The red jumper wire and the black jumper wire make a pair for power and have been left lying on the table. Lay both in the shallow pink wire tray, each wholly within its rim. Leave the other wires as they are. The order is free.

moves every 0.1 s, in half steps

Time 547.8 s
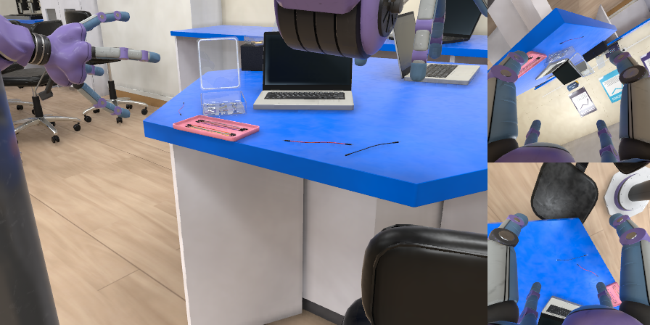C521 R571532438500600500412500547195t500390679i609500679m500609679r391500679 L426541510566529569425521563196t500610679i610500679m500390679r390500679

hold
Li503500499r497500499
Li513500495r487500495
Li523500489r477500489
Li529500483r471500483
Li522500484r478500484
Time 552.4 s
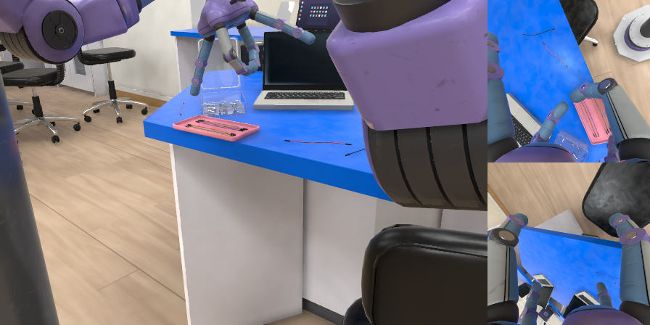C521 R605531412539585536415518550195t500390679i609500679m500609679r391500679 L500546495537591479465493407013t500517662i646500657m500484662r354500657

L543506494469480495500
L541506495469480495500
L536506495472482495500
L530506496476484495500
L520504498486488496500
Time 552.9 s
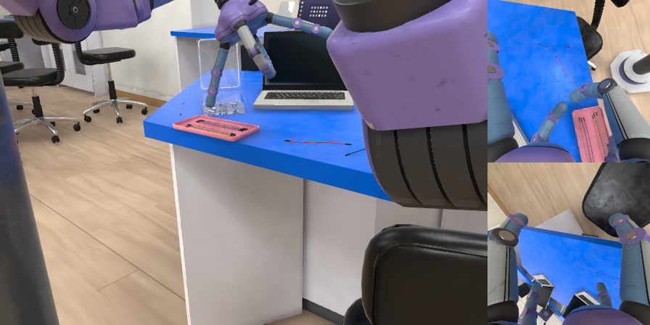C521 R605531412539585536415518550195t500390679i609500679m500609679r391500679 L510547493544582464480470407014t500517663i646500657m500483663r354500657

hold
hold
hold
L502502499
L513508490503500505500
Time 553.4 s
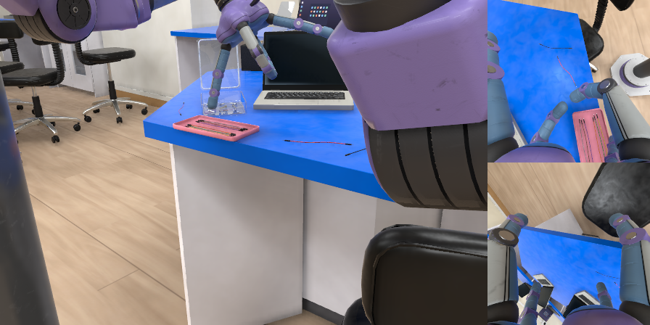C521 R605531412539585536415518550195t500390679i609500679m500609679r391500679 L511548493545582464481470407014t500517663i646500657m500483663r354500657

L526518480507500512500
L538528471511500519500
L546538464517500525500
L550544462519500528500
L550546462520500530500
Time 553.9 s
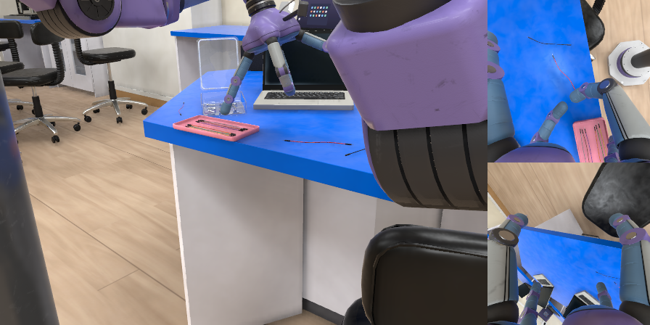C521 R605531412539585536415518550195t500390679i609500679m500609679r391500679 L520556486530592473486476404014t500517663i646500657m500483663r354500657

L545546467520500530500
L540544470520500530500
L534544475521498527500
L527544479520498526500
L520538486514500520500
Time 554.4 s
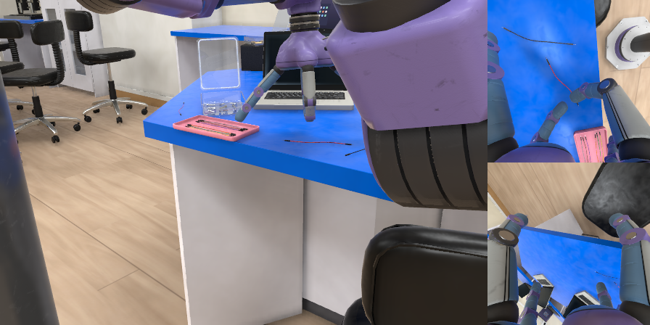C521 R605531412539585536415518550195t500390679i609500679m500609679r391500679 L529568479505599488491489401014t500517663i646500657m500483663r354500657

L512530493510502513500
L505518497
L501508497503500501500
hold
hold
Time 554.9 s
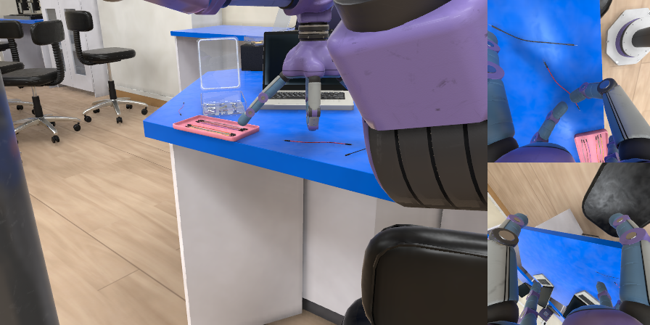C521 R605531412539585536415518550195t500390679i609500679m500609679r391500679 L530573478499600493491493401014t500517663i646500657m500483663r354500657

hold
L498516501499500498500
L498532501496502498500
L498536501496502498500
L501530502
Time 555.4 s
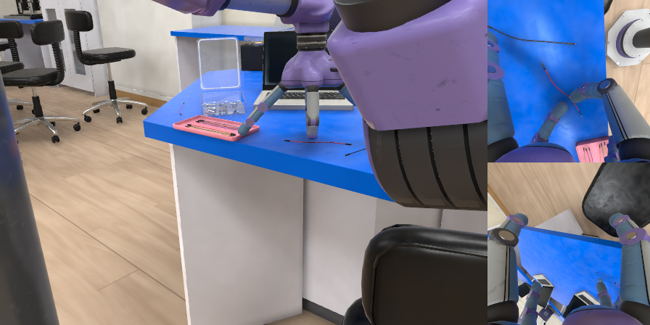C521 R605531412539585536415518550195t500390679i609500679m500609679r391500679 L530578478500600491490491401014t500517663i646500657m500483663r354500657

L500524500
L500518500
hold
L501506497
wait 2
Lt500495500m500503502
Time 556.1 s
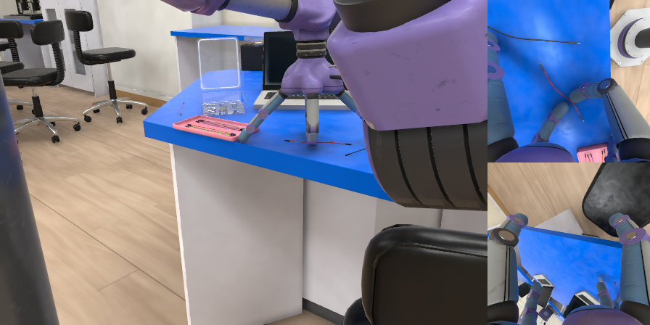C521 R605531412539585536415518550195t500390679i609500679m500609679r391500679 L530581478501600491490491401013t500517663i646500657m499485661r354500657

hold
Lt500495500m500503501
Lt500495500m501503501
L499504498t500495500m500503501
Lt500496500m500503501
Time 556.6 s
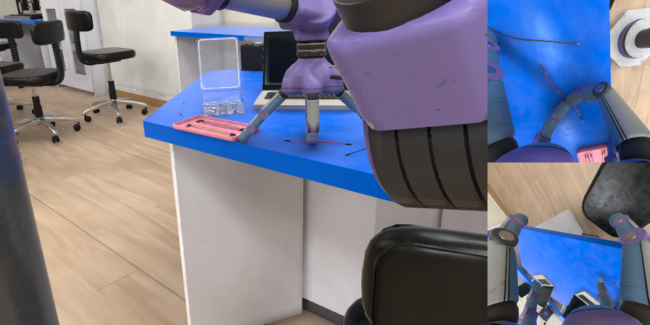C521 R605531412539585536415518550195t500390679i609500679m500609679r391500679 L530581478501600491490491401000t500508663i646500657m500491662r354500657

Lm500503501
Lt500494495i497500503m500508494r503500503
Lt500488489i493500506m500517485r507500506
Lt500483484i493500506m500524477r507500506
Lt500483485i492500506r508500506
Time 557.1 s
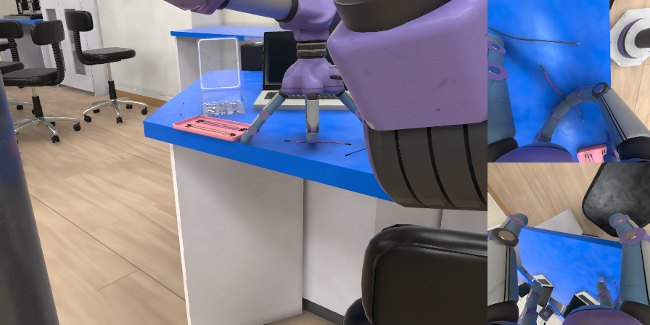C521 R605531412539585536415518550195t500390679i609500679m500609679r391500679 L530581478501600491490491401000t500507662i640500663m500492662r358500661

L499496498i492500506r508500506
L499488498i492500506r508500506
L499482498i492500505r508500506
L500478500i492500505r508500505
L500472500i492500505r508500505
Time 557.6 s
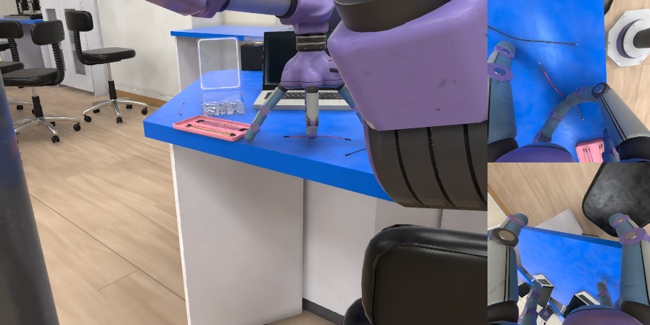C521 R605531412539585536415518550195t500390679i609500679m500609679r391500679 L530577478501600491490491401000t500507663i628500671m500492662r370500669

L500468500i492500505r508500505
L499478498i492500504r508500505
Li495500502r509500505
L500500500i496500501r506500503
Li496500501r504500502
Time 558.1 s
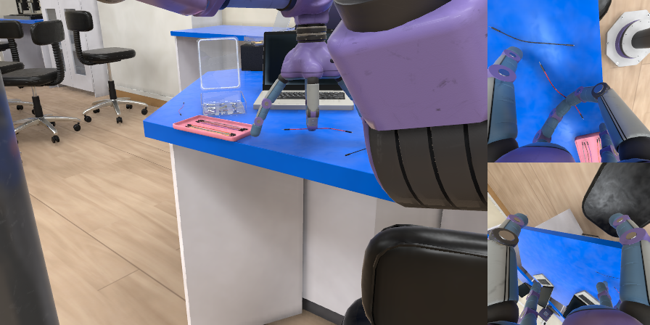C521 R605531412539585536415518550195t500390679i609500679m500609679r391500679 L530573478501600491490491401000t500507663i618500676m500492662r381500676

hold
L499492503498500497500r503500501
L497480502494500490500
L491466505489502481500
L482454508484504472500
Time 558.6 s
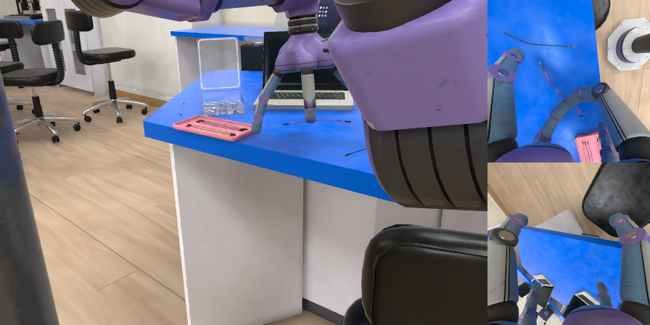C521 R605531412539585536415518550195t500390679i609500679m500609679r391500679 L529568479510598486488487402000t500507663i615500677m500492662r384500677

L472446516484504468500
L460446523483506466500
L447446528484508465500
L433450536486508464500
L420456542492510466500
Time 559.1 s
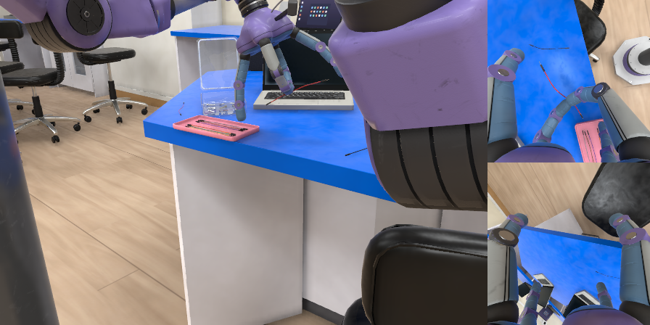C521 R605531412539585536415517550195t500390679i609500679m500609679r391500679 L517554485539588473477481405000t500507663i615500677m500492662r384500677

L411466550498510469500
L406478553505510476500
L401492553510510485500
L403506552515510498500
L406522550521510509500
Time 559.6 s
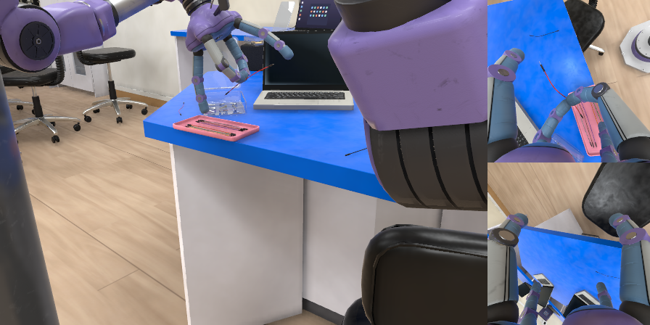C521 R605531412539585536415518550195t500390679i609500679m500609679r391500679 L492551499547585477466494406000t500507663i615500677m500492662r384500677

L418532546522510517500
L430542538522510526500
L446544531521508532500
L457548522518508536500
L471548517517506537500
